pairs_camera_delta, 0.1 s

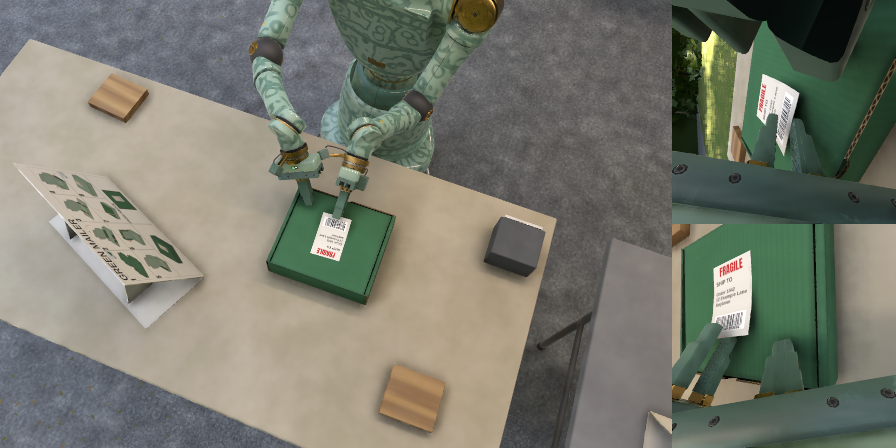R -71 -64 1467, 23 84 50, -92 3 38, 0. L 5 -26 1440, -32 93 16, 17 -11 98, 16. Base. Camera 2140, 1 -41 -91

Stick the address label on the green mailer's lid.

R: position x=-1 y=+3 z=+5 rotation rx=+0.5 ry=+0.0 rz=+0.1 grip=+1 | L: position x=+7 y=-17 z=+5 rotation rx=+2.1 ry=+1.0 rz=-0.5 | base forward=+0 left=+0 turn_left=+0.0
